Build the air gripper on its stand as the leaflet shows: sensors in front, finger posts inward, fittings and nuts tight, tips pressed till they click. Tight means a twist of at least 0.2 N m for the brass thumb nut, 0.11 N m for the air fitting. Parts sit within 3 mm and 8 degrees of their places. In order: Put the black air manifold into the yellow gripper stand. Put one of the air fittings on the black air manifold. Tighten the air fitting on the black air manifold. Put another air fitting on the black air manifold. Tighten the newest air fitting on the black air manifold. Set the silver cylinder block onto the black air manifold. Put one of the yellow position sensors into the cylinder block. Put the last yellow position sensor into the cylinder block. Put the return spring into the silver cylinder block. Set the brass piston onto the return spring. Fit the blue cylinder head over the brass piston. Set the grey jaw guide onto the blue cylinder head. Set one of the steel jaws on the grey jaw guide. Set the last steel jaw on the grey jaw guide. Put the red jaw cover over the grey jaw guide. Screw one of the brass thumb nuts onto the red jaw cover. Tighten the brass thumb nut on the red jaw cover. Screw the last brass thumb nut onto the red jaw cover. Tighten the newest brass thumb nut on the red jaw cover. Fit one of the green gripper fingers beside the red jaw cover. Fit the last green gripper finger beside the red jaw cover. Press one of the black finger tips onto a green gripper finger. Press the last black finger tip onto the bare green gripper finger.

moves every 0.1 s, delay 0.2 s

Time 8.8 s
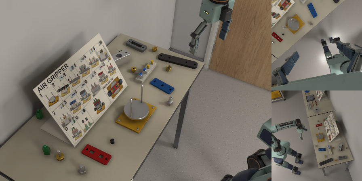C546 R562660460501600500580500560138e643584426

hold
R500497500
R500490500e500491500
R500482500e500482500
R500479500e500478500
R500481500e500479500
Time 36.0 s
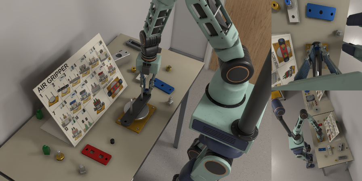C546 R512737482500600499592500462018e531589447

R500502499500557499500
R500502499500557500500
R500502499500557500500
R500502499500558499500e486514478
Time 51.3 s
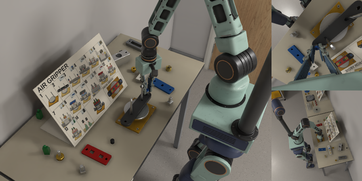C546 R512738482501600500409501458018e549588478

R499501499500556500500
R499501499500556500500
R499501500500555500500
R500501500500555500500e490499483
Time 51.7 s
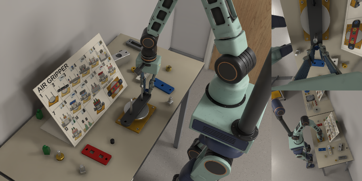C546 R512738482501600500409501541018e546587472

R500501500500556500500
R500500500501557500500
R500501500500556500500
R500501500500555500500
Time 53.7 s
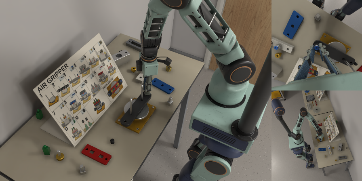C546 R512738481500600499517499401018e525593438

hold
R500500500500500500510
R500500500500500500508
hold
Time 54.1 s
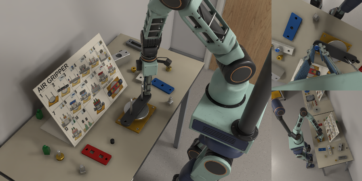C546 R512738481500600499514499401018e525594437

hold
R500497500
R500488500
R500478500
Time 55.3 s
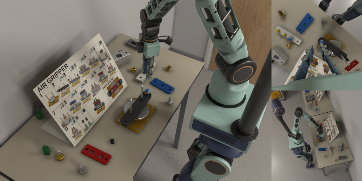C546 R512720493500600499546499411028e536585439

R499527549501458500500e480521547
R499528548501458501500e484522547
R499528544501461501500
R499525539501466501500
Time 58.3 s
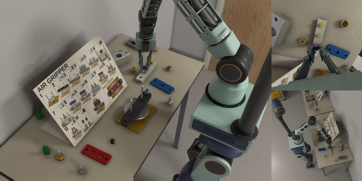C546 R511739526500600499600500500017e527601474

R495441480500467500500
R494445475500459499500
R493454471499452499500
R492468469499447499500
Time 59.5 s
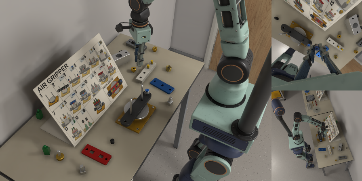C546 R502706492501600500458500591017e555578453

R492500468499445500500
R492500468499446500500
R492500467500446500500
R492500468500446500500e500499492
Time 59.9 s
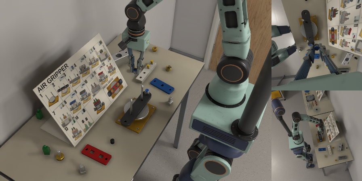C546 R498705478501600500405501531017e558577451

R491500468499446500500
R491500468499446500500
R492500468500445500500
R493500468500446500500
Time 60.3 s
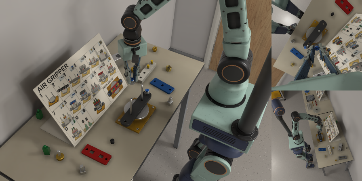C546 R494705462501600500418501443017e558577448

R492500468499447500500
R493501473499455500500
R495502481499467500500e496503513
R497503487499476500500e496505526
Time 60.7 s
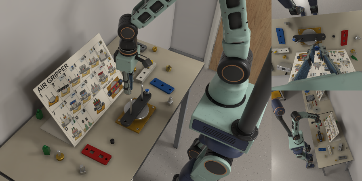C546 R491706450501600501474501403017e557577447

R497503490499480500500e496507531
R496513489499481500500e487511533
R496530488500481500500e474519536
R497545491500486500500e465527537
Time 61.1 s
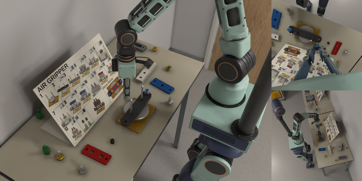C546 R490708444501600500515500401017e553580459

R499552495499494501500e462529527
R500547497e467523513
R501536499500500501500e475517502
R501521500
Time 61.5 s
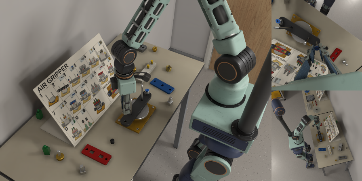C546 R489729441501600499527499404017e537592471

R501508501
hold
hold
hold
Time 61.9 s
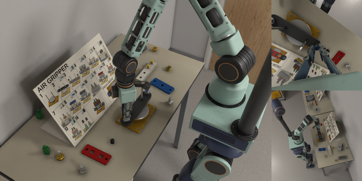C546 R489734441500600500527500404017e533594471

R499501500
R499502500
R499504500
R499505500
R500506500
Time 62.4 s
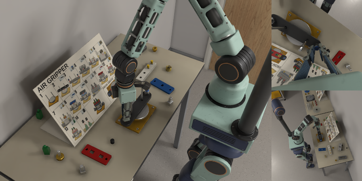C546 R489735441500600500527500404017e533595471

R500505500
R500504500
hold
hold
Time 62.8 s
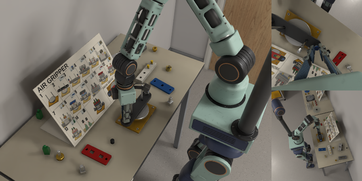C546 R488737441500600500527500404017e531596471

hold
R500501500500524500500
R500501500500548500500
R500501500501556500500
R500501500501557500500
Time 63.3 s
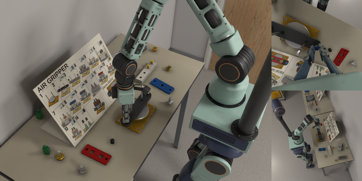C546 R489737441500600500504500400017e531596470

R500501500500557500500
R500501500500557500500
R500501500500558499500
R500501500500558499500
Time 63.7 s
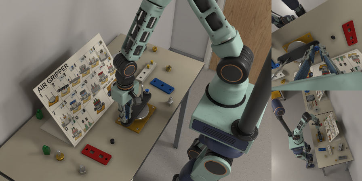C546 R489737441500600500420500440017e531592458

R500501500500557500500
R500501500501556500500
R500501500501556499500
R500501500500557500500
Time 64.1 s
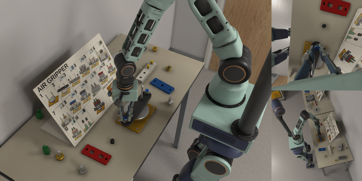C546 R489737441500600500401500511017e530591452

R500501500500557500500
R500501500500557500500
R500501500500557500500e498501478
R500501500500556500500
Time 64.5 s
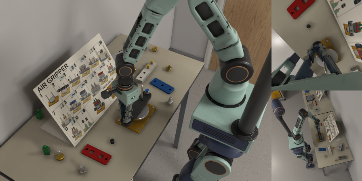C546 R488737441500600500444500583017e530590444

R500501500500557500500
R500501500500556500500
R500501500500557500500
R500501500500557500500
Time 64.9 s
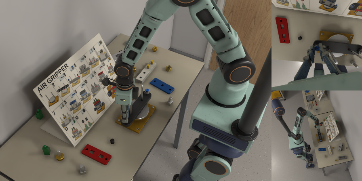C546 R488737441500600500526500597017e530590435

R500502500500557500500
R500502500500557500500
R501502500500556500500
R501502500500557500500
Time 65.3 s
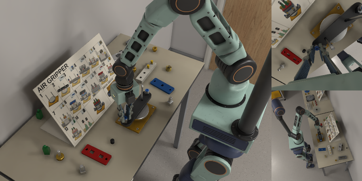C546 R488737441501600500594499533017e529592425

R501502500500557500500
R500502500500557500500
R500502500500556500500e499510474
R500502500501557500500
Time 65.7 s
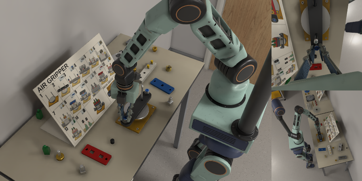C546 R489737442501600500592499460017e529593419

R501502499501556499500
R501502499500556499500
R501502500500557500500
R501502500500553500500
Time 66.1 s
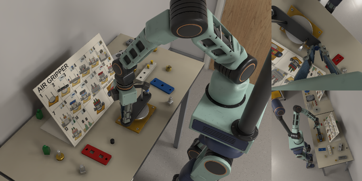C546 R488738441500600500529500404017e529597408

R501502500500533499500
R501502500500511499500
hold
hold
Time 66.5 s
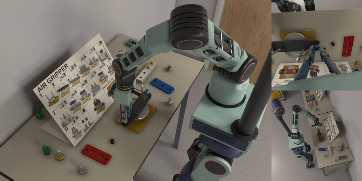C546 R488738441500600500469500405017e529601401

R500500500500500500500
hold
hold
hold
R500500500500499500510
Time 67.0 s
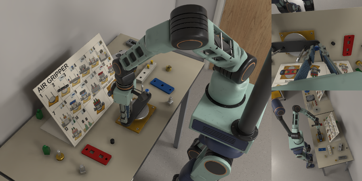C546 R488738441500600500468500405017e529601401

R500500500500499500508
R500500500500500500500
hold
R500500500500491500500
R501501500500468500500
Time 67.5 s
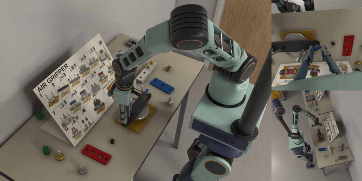C546 R488737442500600500468500405026e529601401

R501501500500450500500
R500500500500444500500
R500499500500443500500
R500500500500443500500
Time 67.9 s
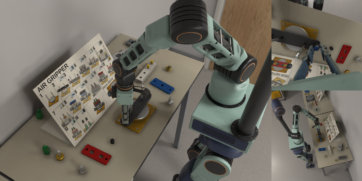C546 R489738441500600500509500400026e529599406

R500500500500443500500
R500500500500443500500
R500500500500443500500
R500500500500443500500
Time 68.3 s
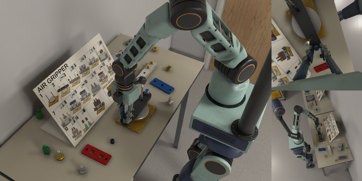C546 R489738441501600500582499443026e529594415

R500500500500443500500
R500500500500443500500
R500500500500443500500
R500500500500444500500e500498516
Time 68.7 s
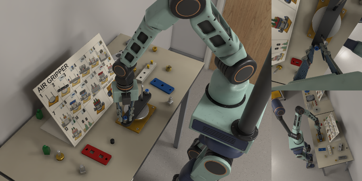C546 R489738441500600500597500525026e529592425

R500500500500443499500
R500500500500443499500
R500500500500443500500
R501500500500443500500
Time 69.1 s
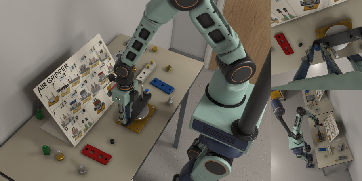C546 R489738441501600500543499590026e529591432

R500500500500443500500
R499500500499444500500
R500500500500443500500
R500500500500443500500
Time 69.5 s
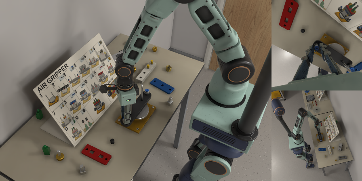C546 R489738441500600501460500592026e530590440

R500500500500443499500
R500500500500443500500
R500500500500443500500
R501500500500443500500e500503517
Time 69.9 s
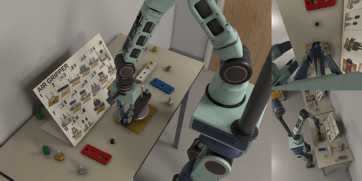C546 R488738441501600500404501529026e530591449

R500500500500444500500
R500500500500443500500
R500500500500443500500
R500500500500444500500
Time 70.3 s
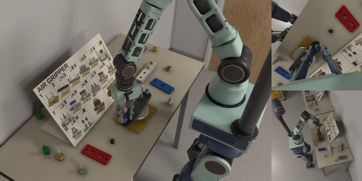C546 R489738441500600500416501446026e530592457

R500500500500444500500
R500501500500443499500
R500500500500452499500
R500500500499475500500
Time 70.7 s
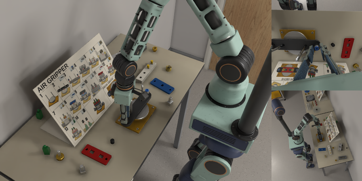C546 R488738441500600501486501401026e530595466

R500500500499493500500
R500501499500499500500
hold
R500500500
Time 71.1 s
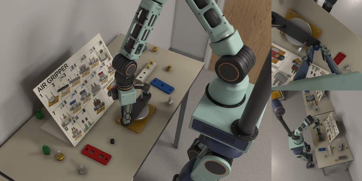C546 R488738442501600500531500405026e531597472

R500499501500501500484
hold
hold
hold
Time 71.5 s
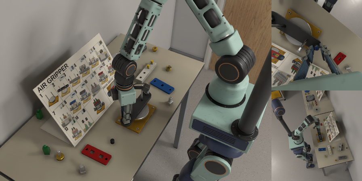C546 R488738442501600500531500405023e531597472

hold
hold
R500500500500508500500
R500500500500531500500e500494485
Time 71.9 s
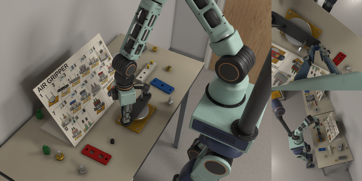C546 R488738441501600500530500405018e531597472

R500500500500550500500
R500500500500556500500
R501500500500556500500
R501500500500557500500
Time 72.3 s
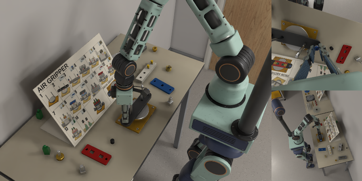C546 R488738441501600500479500402018e530594465

R500500500500557500500
R500500500500557500500
R500500500501558500500
R500500500501557500500
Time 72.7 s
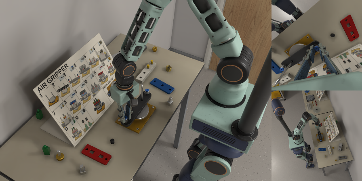C546 R488738441501600500418501443018e530592458

R500500500500557500500
R500500500500557500500
R501500500500557500500
R501500500500557500500e499499477
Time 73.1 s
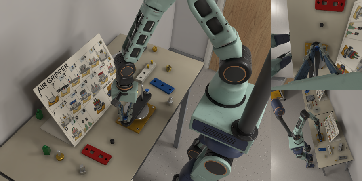C546 R488738441501600500404501526018e530591450

R500500500500557500500
R500500500501557499500
R500500500500556499500
R500501500500557500500
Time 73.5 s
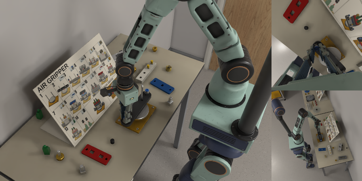C546 R489738441500600500458500591018e530590441

R500501500500557500500
R500500500500557500500
R500500500500557500500
R500501500500556500500
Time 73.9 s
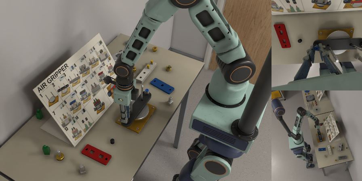C546 R489738441501600500541500591018e529590433

R500501500500557500500
R500501500500557500500
R500501500500556500500
R500501500500556500500
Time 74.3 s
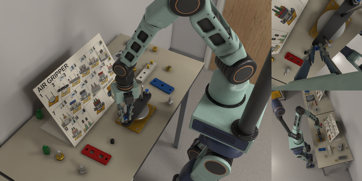C546 R489738441501600500596500528018e529592425

R500501500500557500500
R500501500500557499500
R500501500500558499500e499511473
R500501500501557500500
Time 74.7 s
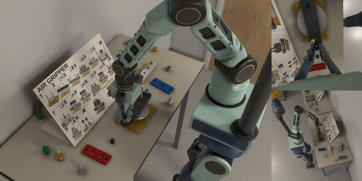C546 R488738441500600499578499437018e529595414

R501501500501557500500
R501501500500557499500
R500501500500548499500
R500501500500526500500
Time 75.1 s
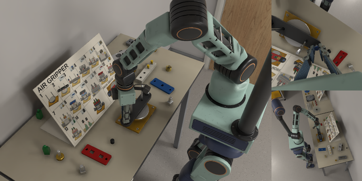C546 R489738441500600500512500401018e529599406

R500501500500508500500
hold
hold
R500501500500499500510
